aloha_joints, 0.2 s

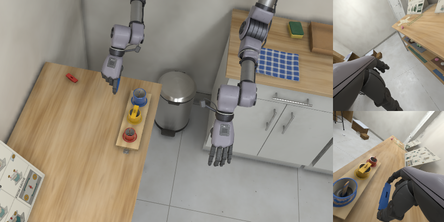R joints -31 17 104 1 -38 24, 301 -378 119, 0 0 -100, 98 -18 0, 47, tips 14 4 124, 24 87 126, 5 44 64, -12 41 57, -28 39 52. L joints 27 -13 63 164 54 -172, 621 29 202, 0 0 -100, -100 0 0, 96, tips 15 12 123, 26 -105 124, 5 -106 125, -16 -106 122, -40 -102 103. Torso joints 714. Base. Camera 1366 -219 1452, -58 4 -81, -6 99 10
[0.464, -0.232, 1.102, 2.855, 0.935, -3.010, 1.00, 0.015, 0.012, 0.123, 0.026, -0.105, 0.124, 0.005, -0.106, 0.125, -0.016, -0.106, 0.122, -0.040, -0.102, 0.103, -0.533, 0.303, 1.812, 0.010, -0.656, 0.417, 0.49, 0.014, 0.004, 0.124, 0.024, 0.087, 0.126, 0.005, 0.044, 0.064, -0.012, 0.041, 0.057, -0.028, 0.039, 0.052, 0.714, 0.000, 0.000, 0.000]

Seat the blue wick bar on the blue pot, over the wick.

[0.463, -0.232, 1.102, 2.855, 0.934, -3.010, 1.00, 0.015, 0.012, 0.123, 0.026, -0.105, 0.124, 0.005, -0.106, 0.125, -0.016, -0.106, 0.122, -0.040, -0.102, 0.103, -0.524, 0.126, 1.852, -0.115, -0.705, 0.364, 0.33, 0.015, 0.016, 0.124, 0.023, 0.074, 0.126, 0.005, 0.045, 0.063, -0.012, 0.043, 0.056, -0.027, 0.040, 0.050, 0.714, 0.000, 0.000, 0.000]
